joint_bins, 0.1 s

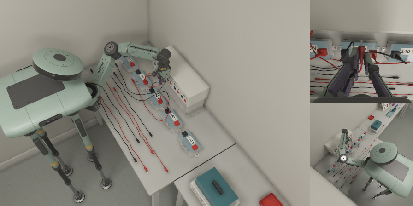R joints -40 112 75 94 -114 -103 -61, 705 -93 195, -1 0 -100, 4 -100 0, 10. Torso joints 589. Base. Camera 52 -1091 1669, 29 49 -82, 86 -51 0

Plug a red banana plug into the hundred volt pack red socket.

129 126 130 129 130 130 128 0 128 128 128 128
